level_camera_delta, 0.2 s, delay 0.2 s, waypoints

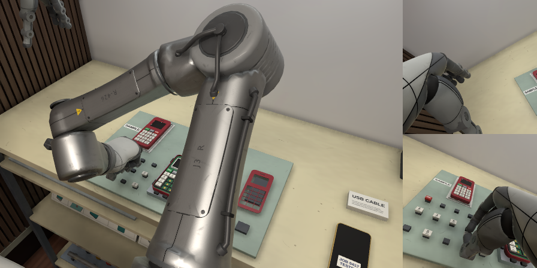R -187 579 543, -12 97 22, 55 -12 82, 0, tips 18 40 122, 19 60 124, 7 47 75, -11 44 66. L -351 305 719, 0 100 0, -32 0 -95, 104, tips 9 10 133, 25 -112 135, 7 -113 135, -11 -113 131. Camera 628, 1 65 76, 100 -2 0

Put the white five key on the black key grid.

R559499488500500500500t500504499i500496498m500500501r500500500 L500500500500500500500
